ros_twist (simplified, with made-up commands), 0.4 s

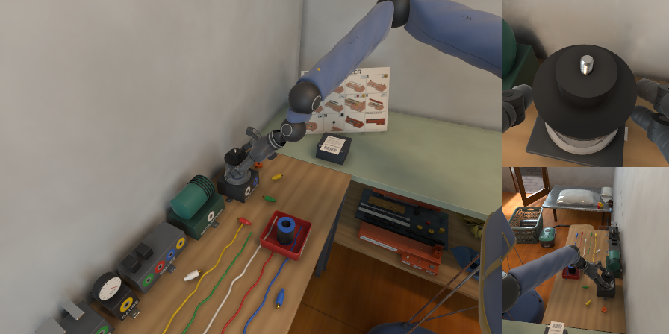R 879 -28 130, 71 18 -68, 24 -97 -1, 102, tips 0 -64 177, 15 60 178, -15 61 178. Camera 399 528 725, 46 -61 -64, -82 -57 -5

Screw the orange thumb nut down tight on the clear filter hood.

twist: {linear: {x: -0.022, y: -0.006, z: 0.023}, angular: {x: 0.00, y: 0.00, z: 0.00}}
gripper: {position: 0.105}
thumb: {thumb_x: 0.000, thumb_y: 0.000, thumb_z: 0.000}
index: {index_x: 0.000, index_y: 0.000, index_z: 0.000}
middle: {middle_x: 0.000, middle_y: -0.002, middle_z: 0.000}
